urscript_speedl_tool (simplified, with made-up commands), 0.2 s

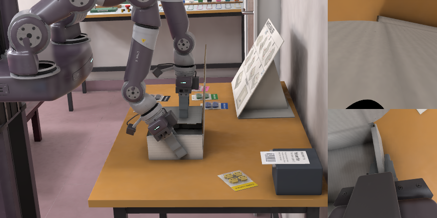R 16 625 1431, 55 83 -6, -10 0 -100, 13. L 33 582 1643, -5 100 -4, -9 -4 -99, 44. Base. Camera 652, -2 33 94, 100 5 0

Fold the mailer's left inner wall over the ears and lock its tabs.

right: speedl(in_tool([0.000, 0.000, 0.000, 0.00, 0.00, 0.00]), a=5)
right: rq_move(236)
left: speedl(in_tool([0.010, -0.013, 0.016, 0.03, 0.47, 0.00]), a=5)
left: rq_move(154)
set_base([0.000, 0.000, 0.00])
